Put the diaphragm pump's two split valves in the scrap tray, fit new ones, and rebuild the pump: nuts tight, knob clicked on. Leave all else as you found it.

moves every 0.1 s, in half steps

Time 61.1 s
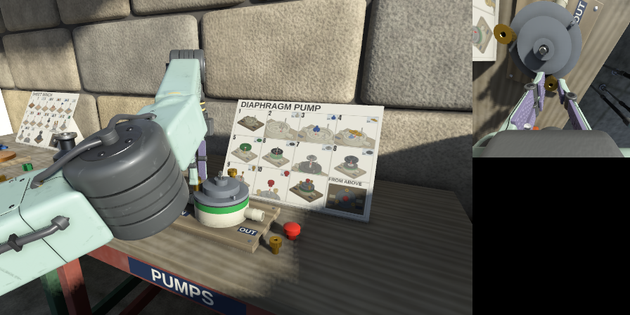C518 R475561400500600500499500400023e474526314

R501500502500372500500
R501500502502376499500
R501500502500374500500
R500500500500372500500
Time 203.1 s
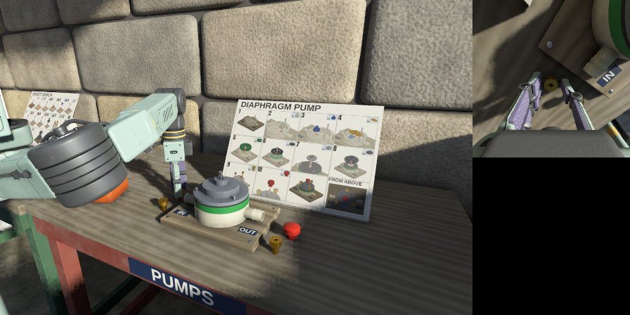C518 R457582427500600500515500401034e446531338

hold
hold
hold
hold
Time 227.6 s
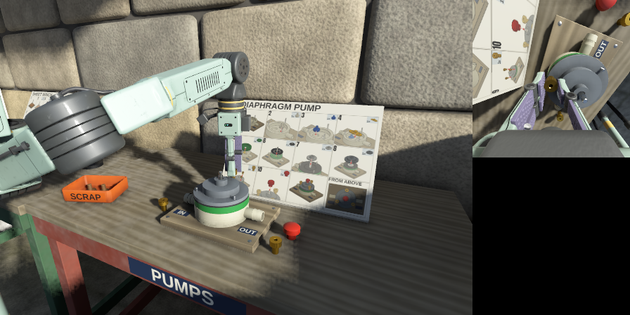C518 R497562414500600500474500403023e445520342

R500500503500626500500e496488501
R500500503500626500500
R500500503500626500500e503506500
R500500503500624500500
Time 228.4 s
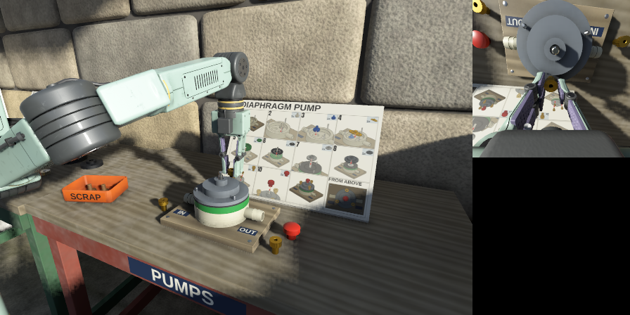C518 R496562414500600500411500546023e444518343

R501500502500626500500e500504500
R501500502500624500500e500500500
R503500500500626500500
R502500499500626500500e502504499
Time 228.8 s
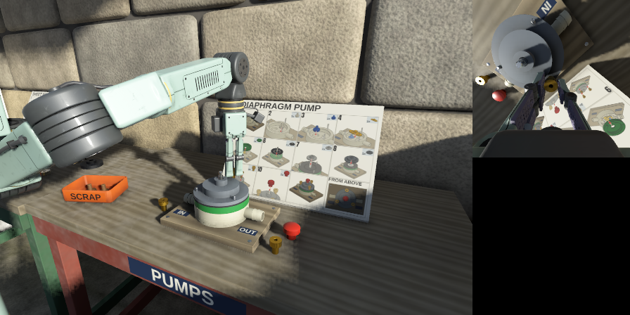C518 R496562414500600500481500598023e444518343

R502500499500624500500
R502500499500626500500e502506499
R500500500499626498500e499500498
R500500500499624498500e502504499
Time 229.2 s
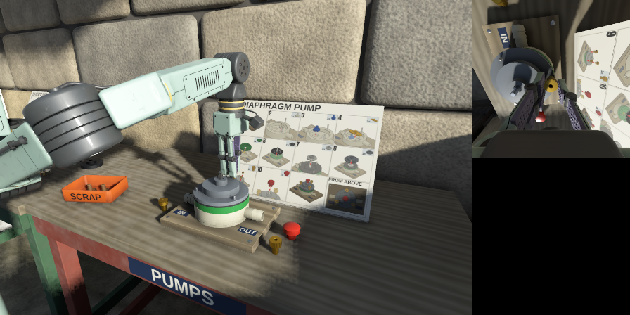C518 R497562414500600500563500577023e445519343

R500500500500628500500e499498498
R499500498500626500500e497494500
R499500498500624500500e494492499
R499500498500616500500e497494500
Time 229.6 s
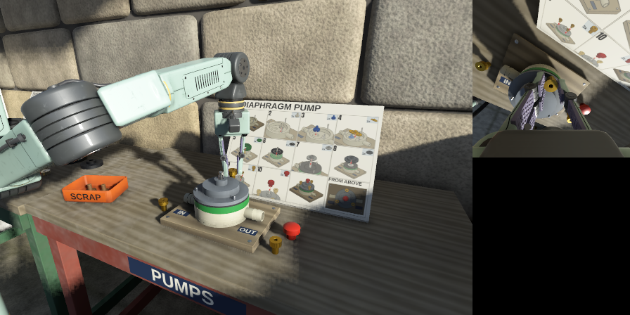C518 R497562414500600500600500498023e444518343

R499500498500576500500
R499500498500530500500
hold
hold
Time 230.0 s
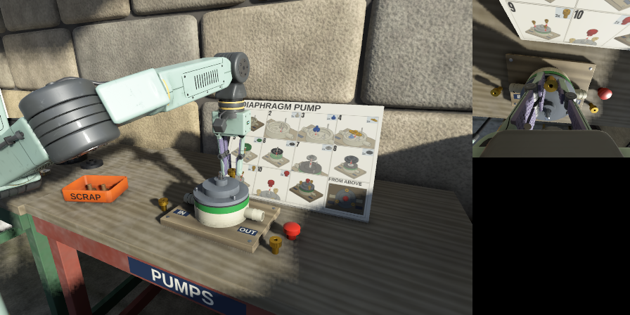C518 R497562414500600500594500465023e444517343

R497500500500494500510
R497500500500484500500
R498500501500444500500
R500500500500402500500
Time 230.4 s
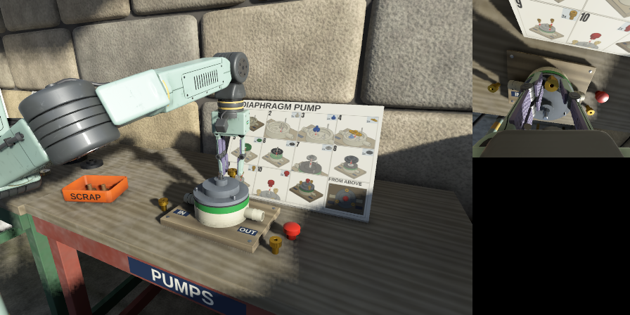C518 R496562414500600500598500480033e444518342

R502500499500378500500
R500500500500376500500e514534502
R500500500500374500500
R501500502500374500500e504510502
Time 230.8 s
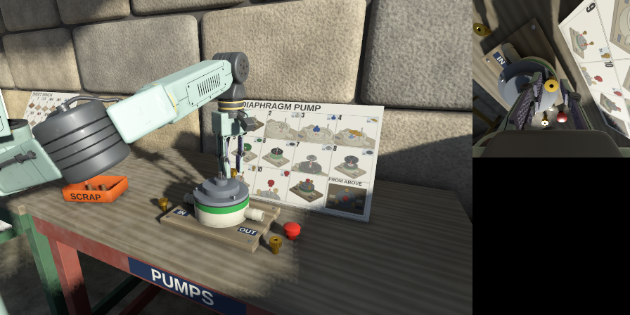C518 R496562414500600500577500563033e447525342

R500498500500378500500
R499500498499374498500e500498500
R500500500500374500500e497492500
R500500500500374500500
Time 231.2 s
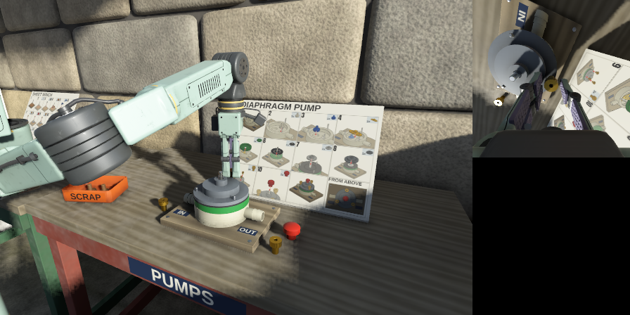C518 R497562414500600500500500600033e447524342

R500500500500376500500e499498498
R500500500500378500500e499498498
R500500500500374500500
R500500500500382500500e497496500
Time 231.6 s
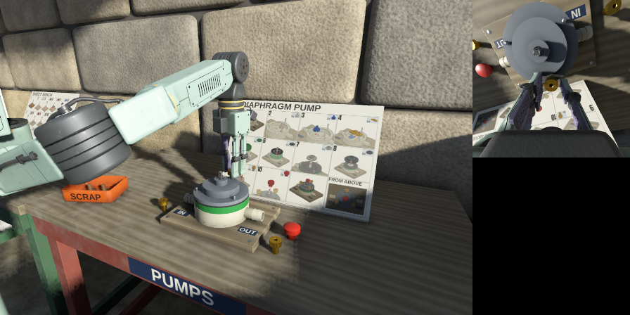C518 R497562414500600500422500563033e447525342

R500500500500424500500
hold
R500500500500496500500
hold
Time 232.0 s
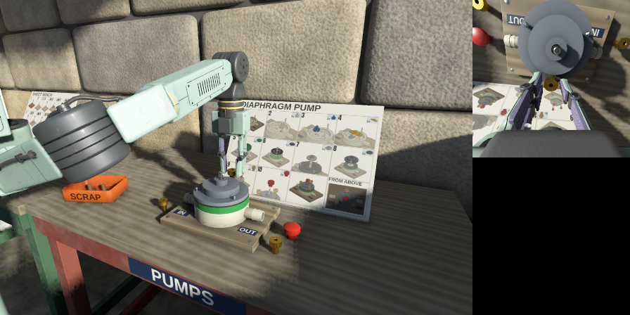C518 R497562414500600500406500534033e447524342

R500500500500502500477
R500500500500504500500
R500500500500508500500
R500500500500510500500
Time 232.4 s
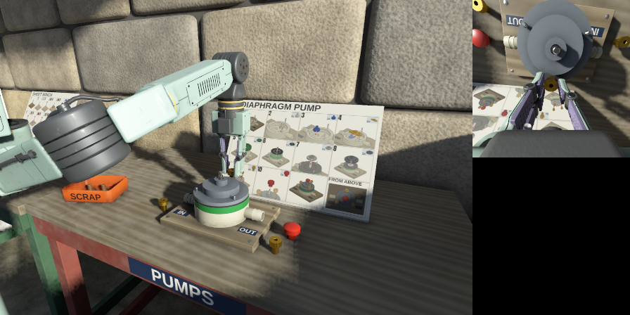C518 R496562414500600500407500536023e447524342

R501500502500518500500
R501500502500552500500
R501500502500592500500
R502500499502614499500
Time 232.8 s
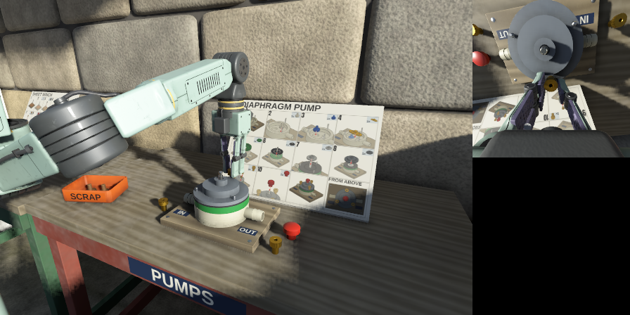C518 R496562414500600500425500566023e446521343

R502500499500622500500e489478499
R502500499500620500500e496488501
R500500500500620500500e498494501
R500500500500622500500e503504500
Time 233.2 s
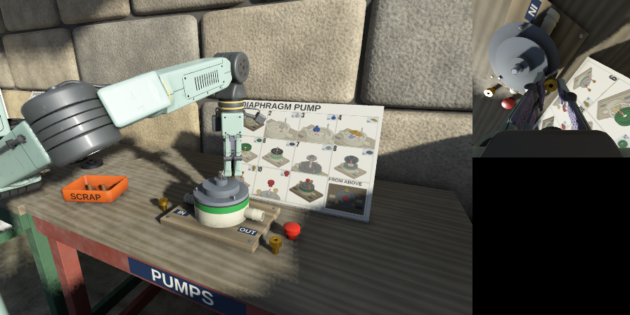C518 R497562414500600500501500600022e444518343

R500500500500622500500
R500500500500620500500e503504500
R500500500500610500500
R499500498500572500500e500500500
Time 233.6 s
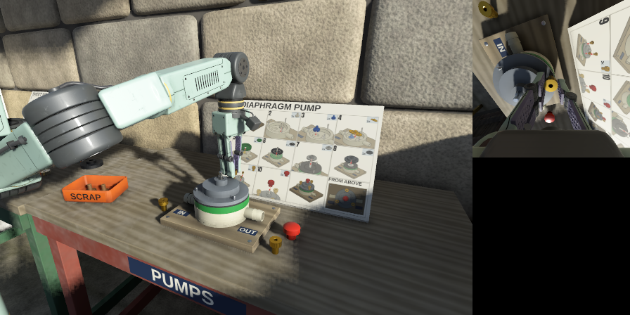C518 R497562414500600500575500566023e444518342

R499500498500530500500
hold
hold
R498500501498548501500e501502502
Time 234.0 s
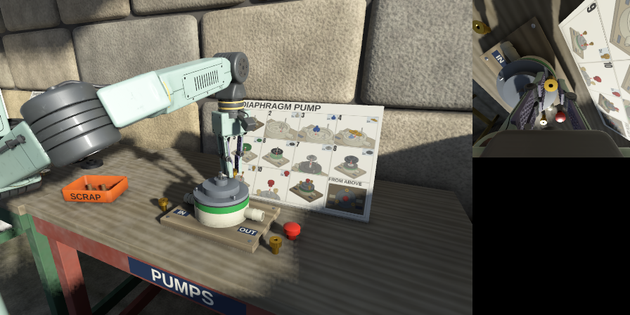C518 R497562414501600500583499556022e444518342

R498500501500594500500e501502502
R498500501501616502500e500500500
R500500503501610502500
R500500503500574500500e497494500
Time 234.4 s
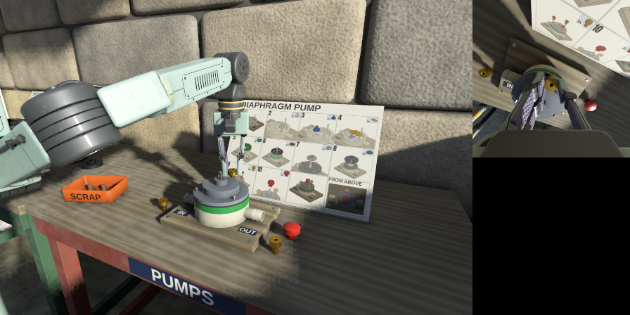C518 R497562414500600500599500489024e444517343

R501500502500532500500
hold
hold
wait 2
R497500500500500500514
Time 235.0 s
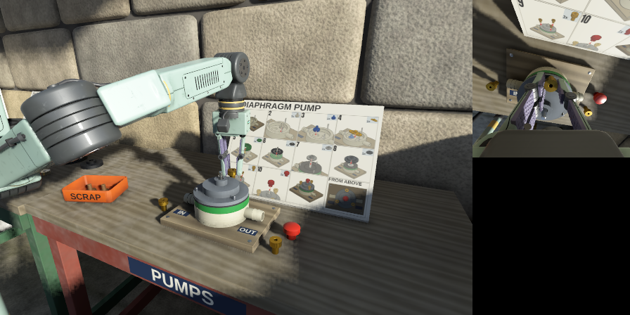C518 R497562414500600500597500476022e444518343

hold
hold
hold
hold
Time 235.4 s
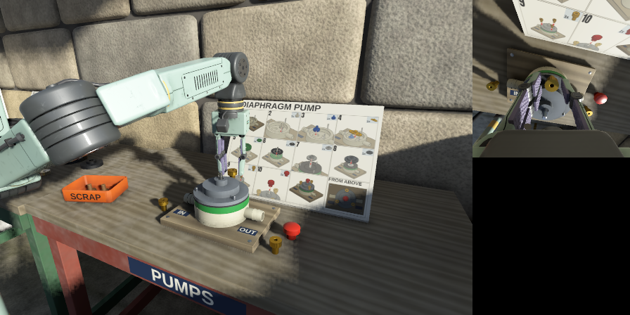C518 R496562414500600500597500476036e444517342

hold
R500494500
R500482500e502502503
R498474501500488500500e504504505
R494472499500466500500e504506502
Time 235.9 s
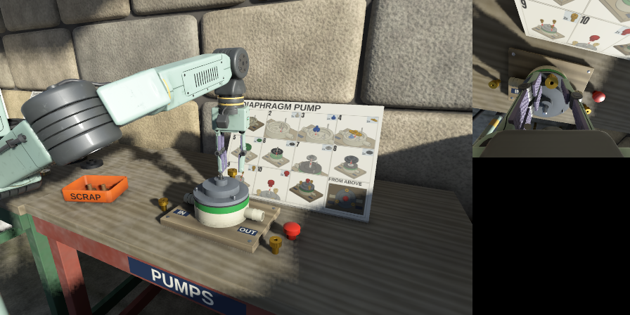C518 R496559414500600500598500478037e444518343

R484478500500446500500
R472486500500432500500
R455496498500418500500
R439504498500404500500
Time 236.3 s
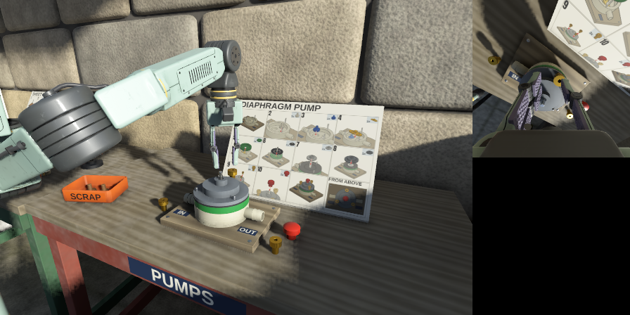C518 R491556414500600500597500524037e444520341

R431512497500392500500e489526468
R429518498500390500500e481504469
R428522496498388501500e481506469
R428522496498390501500e479502471
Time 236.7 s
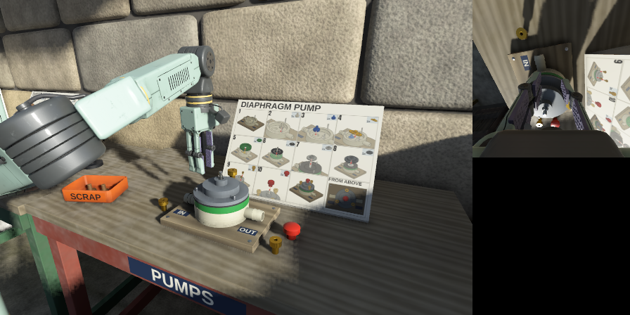C518 R476559414501600500552500586037e440522334

R429528498500388503500e484514474
R430528499500388503500e482506474
R433530497498388501500e490518478
R436530497500390500500e487514477
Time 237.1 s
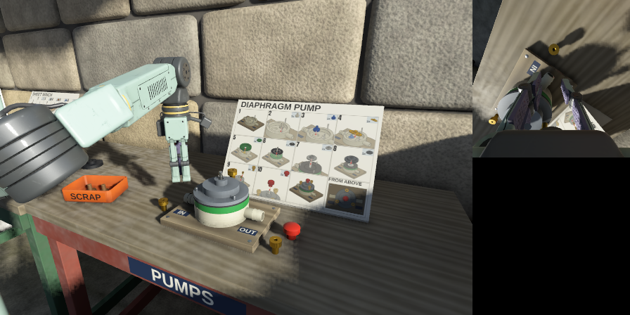C518 R462565413501600500475501597036e437525329

R439534498501392502500e489520480
R446534497500400503500e488506484
R460532498498418501500e494508489
R479526499500442500500e501516494
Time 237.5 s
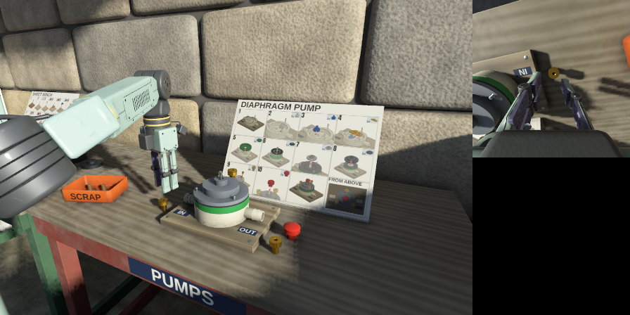C518 R451572413501600500419501558037e435527325

R490518500501462502500
hold
hold
hold
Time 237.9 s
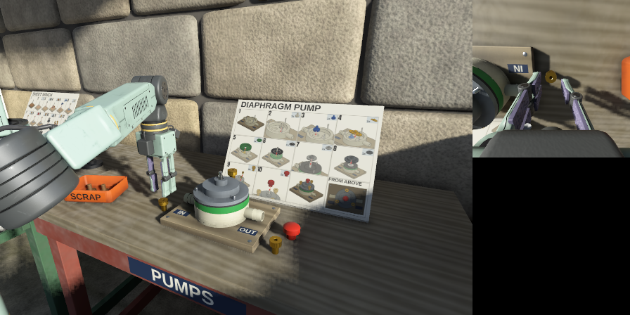C518 R449574413500600500410500544037e435530325

R500516500
R500532500
R500536500
R500528500
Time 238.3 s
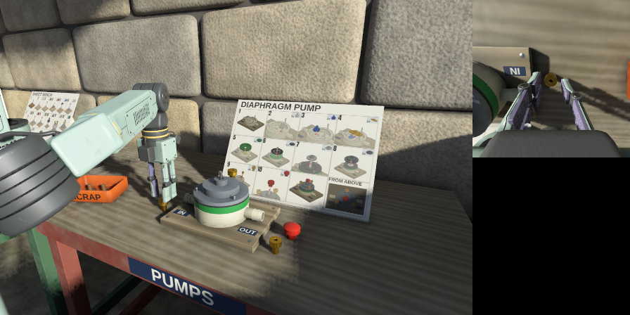C518 R449579413500600500410500544037e436532324

R502520499
R500516500
R500510500
hold
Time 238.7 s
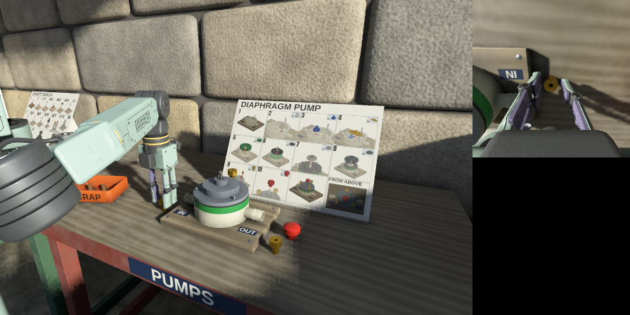C518 R450583413500600500410500544037e436534324

hold
R500498500500500500480
hold
R500500500
hold
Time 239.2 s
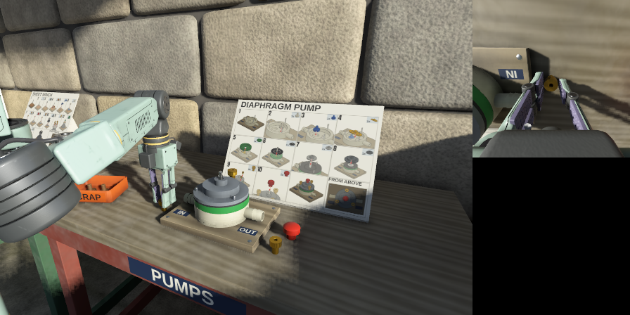C518 R450582413500600500410500544024e436534324

hold
hold
R500498500
R500488500
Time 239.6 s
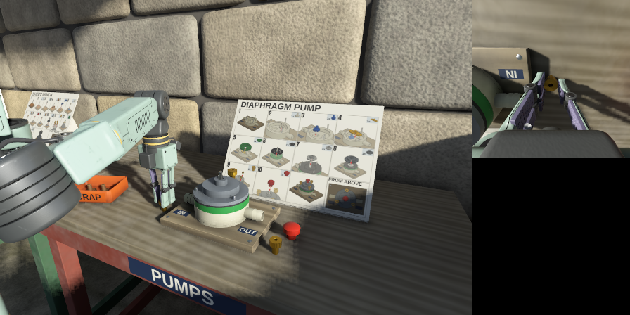C518 R450582413500600500410500544023e436534324

R500476500
R500462500
R500454500500494500500
R506454498499464498500e494470505
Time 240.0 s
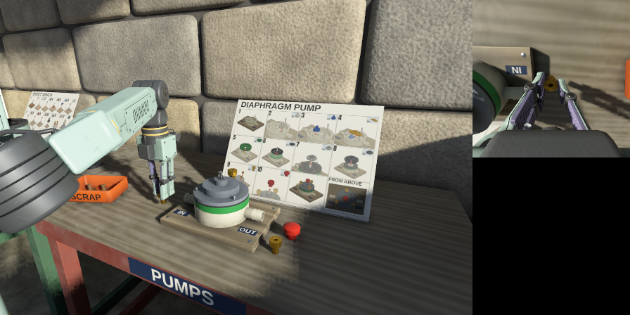C518 R450575413500600500410500543023e436531325

R509460495499430498500e495478504
R517462492498408501500e493480501
R526464487498398501500e489476499
R533468484500394500500e489480499
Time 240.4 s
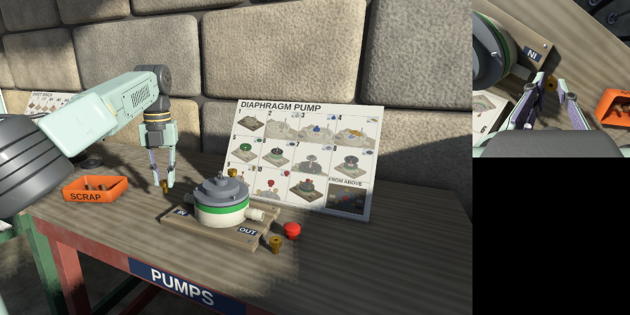C518 R453567411500600500401500484023e434525325

R536470481500392500500e492488496
R541472480500390500500e493490498
R542472479500390500500e494490499
R542474479499390498500e496490501
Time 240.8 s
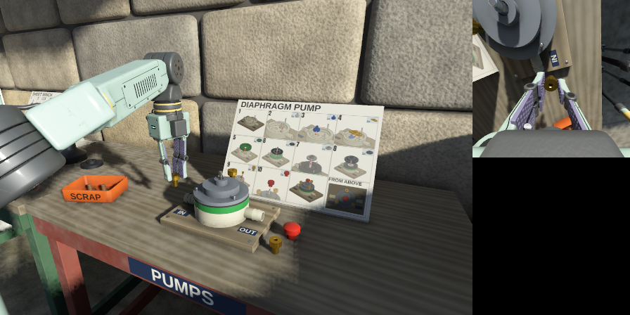C518 R461561407500600500440500420023e432523324

R542474479499388498500e497490502
R543478481500390500500e497490502
R541480480500390500500e497488502
R535486483499400498500e505502503
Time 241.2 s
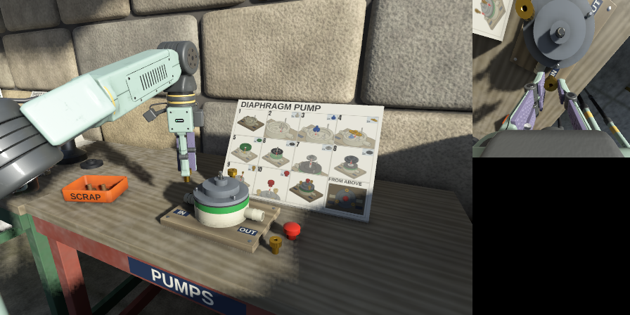C518 R470556403499600500515500401023e432521325

R527490486499410498500e501498502
R519498492500430500500e500500500
R513502494500446500500e503506500
R509508495500454500500
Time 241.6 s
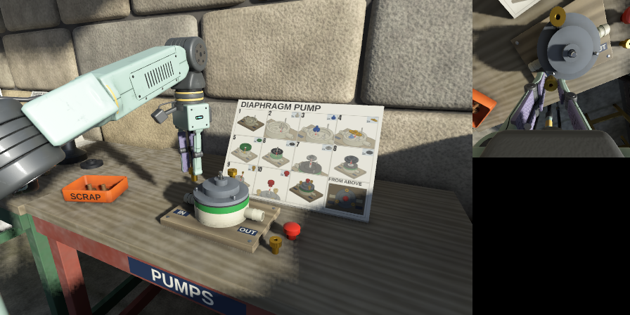C518 R474555400500600500563500422023e433522325

R505510496499462498500
R502512499500478500500
R500514500500492500500
R500510500500498500500
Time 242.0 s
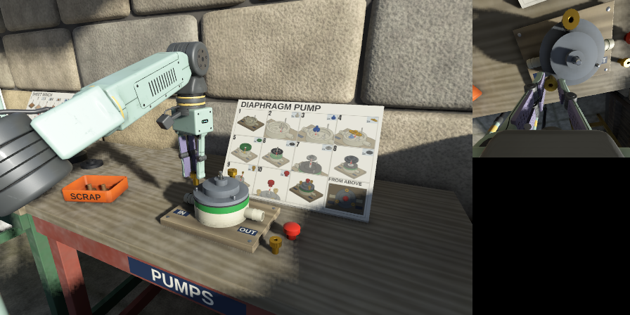C518 R475558400500600500576500435023e434526325

R500504500
hold
hold
R500502500500498500500
R500504500500492500500
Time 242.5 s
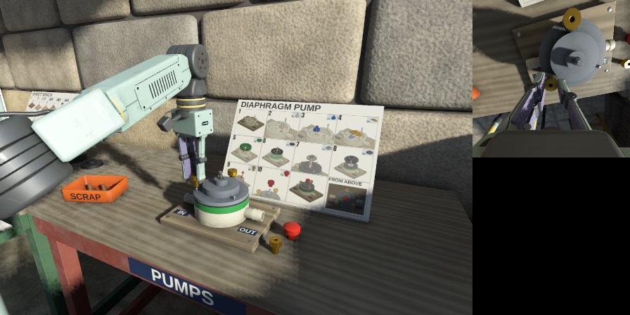C518 R475559400500600500577500436023e434526325

R500506500500490500500
R500508500
R500510500
R500510500
